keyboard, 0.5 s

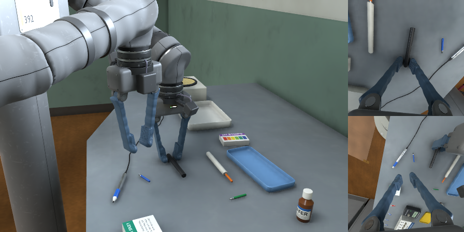R -74 304 620, 0 100 0, 74 0 68, 22. L -11 413 768, 0 100 0, -93 0 -37, 20. Camera 427, 0 37 93, 100 0 0

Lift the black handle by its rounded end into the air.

L> f2 x12
